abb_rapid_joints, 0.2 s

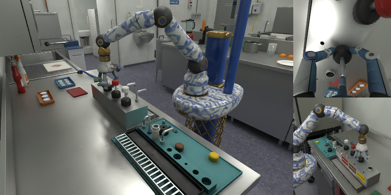R joints 21 37 -32 86 22 63 -42, 444 -346 1029, 1 1 -100, 96 -28 1, 43, tips 0 -29 146, 26 14 146, -25 16 146. Torso joints 586. Base. Camera 993 511 1429, -64 -63 -43, -70 72 -1
MoveAbsJ [20.5,37.1,-32.4,85.9,22.0,63.1,-41.6], vmax, fine, tool0;
g_MoveTo 42.7;
Set_thumb [0.0,-28.7,146.0];
Set_index [25.9,14.1,146.2];
Set_middle [-25.2,15.9,146.0];
Set_torso [585.9];
Set_base [0.0,0.0,0.0];

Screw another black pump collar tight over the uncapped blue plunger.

MoveAbsJ [16.9,38.8,-38.6,85.9,26.1,64.5,-18.1], vmax, fine, tool0;
g_MoveTo 27.7;
Set_thumb [0.0,-13.2,140.0];
Set_index [4.6,4.1,136.1];
Set_middle [-5.7,3.7,137.2];
Set_base [0.0,-0.1,0.0];
